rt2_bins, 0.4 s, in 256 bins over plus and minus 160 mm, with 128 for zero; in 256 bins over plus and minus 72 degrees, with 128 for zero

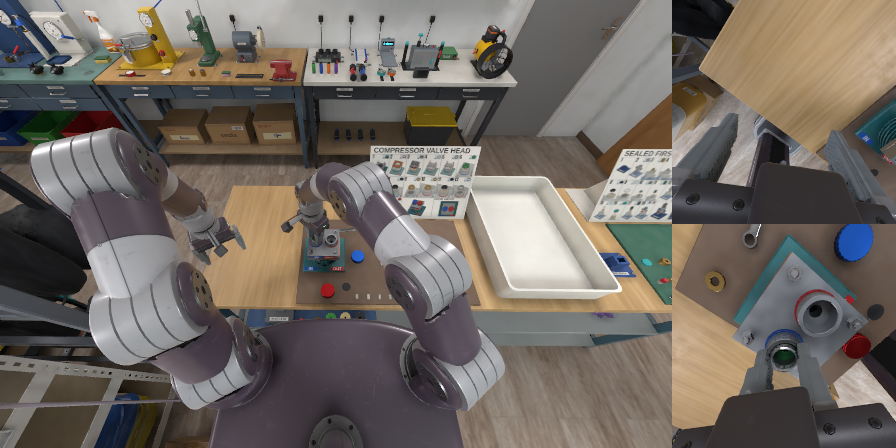R 460 73 148, -1 0 -100, -68 -74 1, 29. L 364 332 216, 1 0 -100, 49 -87 0, 94. Base. Head 0 55. Camera 15 2 861, 57 0 -82, 0 -100 0

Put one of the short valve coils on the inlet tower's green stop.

0 127 127 128 129 128 128 149 128 128 128 128 128 128 0 128 128 128 128 128
